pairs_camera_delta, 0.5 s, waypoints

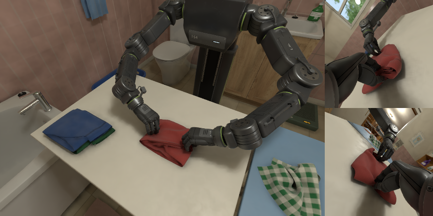R -27 85 652, 22 84 50, 73 20 -66, 0, tips 10 33 105, 16 42 105, 3 45 106, -11 38 102, -23 40 92. L 100 129 601, -30 63 72, 89 46 -3, 6, tips 11 -30 105, 18 -48 106, 4 -49 105, -10 -42 102, -23 -43 92. Base. Camera 540, -2 -71 -71

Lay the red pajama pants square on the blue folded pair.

R: position x=+0 y=-8 z=-9 rotation rx=+0.2 ry=+0.0 rz=+0.0 thumb thumb_x=+6 thumb_y=+23 thumb_z=-10 index index_x=+0 index_y=-10 index_z=-4 middle middle_x=+1 middle_y=-6 middle_z=-3 ring ring_x=+0 ring_y=-1 ring_z=+0 little little_x=+0 little_y=+0 little_z=+0 | L: position x=+0 y=-8 z=-8 rotation rx=+0.2 ry=+0.2 rz=-0.2 grip=-6 thumb thumb_x=+4 thumb_y=-22 thumb_z=-9 index index_x=-1 index_y=+12 index_z=-5 middle middle_x=+0 middle_y=+6 middle_z=-2 ring ring_x=+0 ring_y=+0 ring_z=+0 little little_x=+0 little_y=+1 little_z=+0 | base forward=+0 left=+0 turn_left=+0.0
